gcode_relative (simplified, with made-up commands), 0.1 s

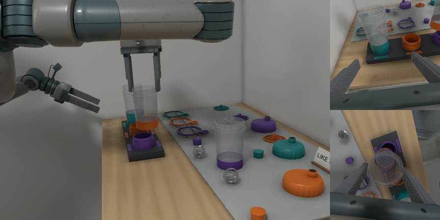R 416 -372 225, -1 0 -100, -3 100 0, 85. L 528 -105 131, 43 -75 -50, -87 -50 0, 128. Base. Camera -547 -785 427, 91 33 -26, 32 -95 -7

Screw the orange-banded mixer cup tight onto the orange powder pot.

T1 G91 G1 X19.9 Y16.1 Z-1.9 A-0.1 B-0.1 C9.2 S75.1
